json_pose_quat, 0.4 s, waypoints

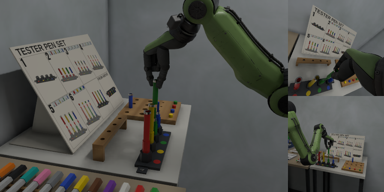R 458 -262 1032, 3 -1 -100, 89 -46 3, 2, tips 15 34 125, 16 58 126, 7 44 67, -10 41 60. Camera 269 366 1208, 31 -90 -31, -94 -34 3
{"arm": {"position": [0.458, -0.262, 1.032], "rotation": [0.011, 0.854, 0.519, 0.009], "gripper": 0.002, "thumb": [0.015, 0.034, 0.125], "index": [0.016, 0.058, 0.126], "middle": [0.007, 0.044, 0.067], "ring": [-0.010, 0.041, 0.060]}}

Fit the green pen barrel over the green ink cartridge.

{"arm": {"position": [0.458, -0.263, 1.017], "rotation": [0.011, 0.851, 0.525, 0.010], "gripper": 0.000, "thumb": [0.017, 0.041, 0.123], "index": [0.017, 0.052, 0.124]}}
